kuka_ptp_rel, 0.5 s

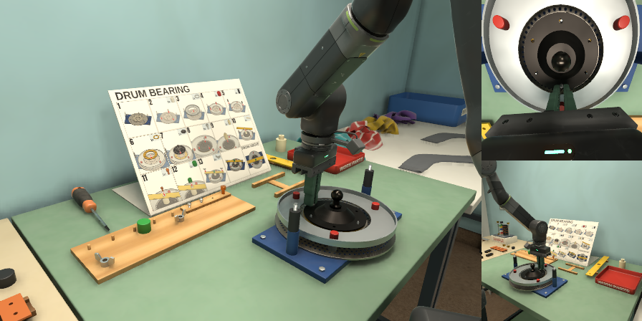R joints 43 38 96 0 46 -19, 345 -356 902, 0 0 -100, 41 91 0, 7. Torso joints 464. Base. Camera 320 348 1239, 24 -91 -34, -96 -27 2

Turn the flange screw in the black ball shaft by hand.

PTP_REL {A1 0.74, A2 -0.04, A3 0.16, A4 -0.16, A5 -0.10, A6 60.04}
GRIP(22.3)
